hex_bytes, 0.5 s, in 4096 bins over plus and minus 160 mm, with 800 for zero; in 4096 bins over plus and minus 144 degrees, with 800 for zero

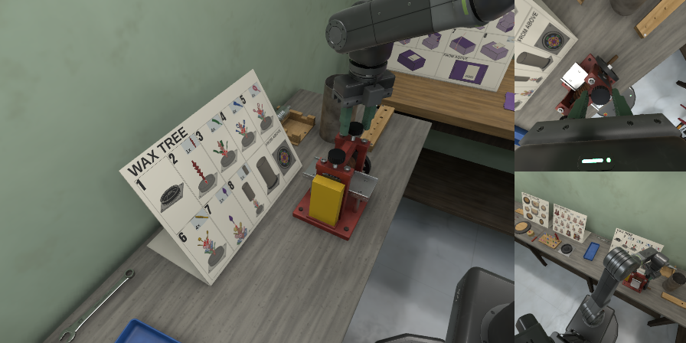R 196 424 573, 0 100 -1, 95 0 32, 44. Camera 626, -3 69 72, 100 5 0

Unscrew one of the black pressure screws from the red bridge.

7FD8027F9800802A659AA
